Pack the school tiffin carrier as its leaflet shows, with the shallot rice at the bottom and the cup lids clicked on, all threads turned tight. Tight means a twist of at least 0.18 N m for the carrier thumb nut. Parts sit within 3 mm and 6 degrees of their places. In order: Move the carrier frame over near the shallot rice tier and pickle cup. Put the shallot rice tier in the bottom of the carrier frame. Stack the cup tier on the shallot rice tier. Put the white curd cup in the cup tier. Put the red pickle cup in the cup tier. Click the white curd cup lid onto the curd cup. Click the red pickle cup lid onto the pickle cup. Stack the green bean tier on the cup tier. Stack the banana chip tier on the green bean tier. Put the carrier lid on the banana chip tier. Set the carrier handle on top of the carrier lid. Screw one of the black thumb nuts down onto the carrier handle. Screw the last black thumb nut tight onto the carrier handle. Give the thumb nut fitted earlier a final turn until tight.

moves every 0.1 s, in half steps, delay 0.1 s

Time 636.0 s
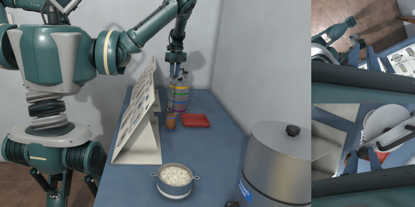C522 R531574531500600501586500551025e525484465 L390552524500600500570500572018e316488521

R500504500498566499500
R500504500500524500500
hold
hold
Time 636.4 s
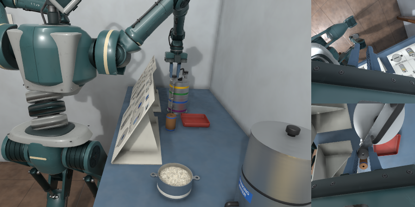C522 R531574531500600500599500513025e520480468 L390552524500600500570500572018e316488521

R500500500500500500500
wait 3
R500502500500452500510
R500504500500404500509
R500504500500388500500
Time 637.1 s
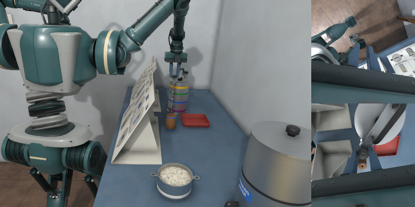C522 R531574531500600500594500535030e523483465 L390552524500600500570500572018e316488521

R499500502500388500500
R499498502502390501500
R500500500502388501500
R500500500503388499500
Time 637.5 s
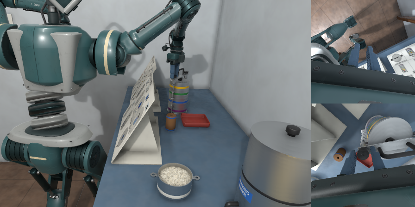C522 R530574531499600500536500593034e530491461 L390552524500600500570500572018e316488521

R500500500501388498500
R500500500501388498500
R500500500500390500500
R500500500502390501500
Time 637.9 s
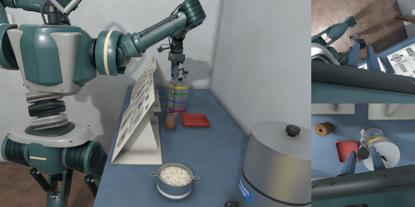C522 R530574531500600500455500589034e535499459 L390552524500600500570500572018e316488521

R502500501502390501500
R500500500501388498500
R500500500501388498500
R500500500500388500500
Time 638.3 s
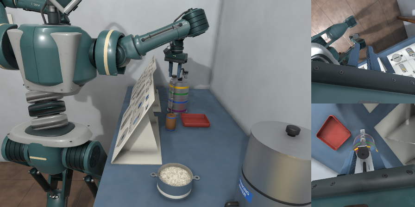C522 R530574531500600500404500527034e538505458 L390552524500600500570500572018e316488521

R500500500500390500500
R500500500502388501500
R500500500502388501500
R500500500501388498500
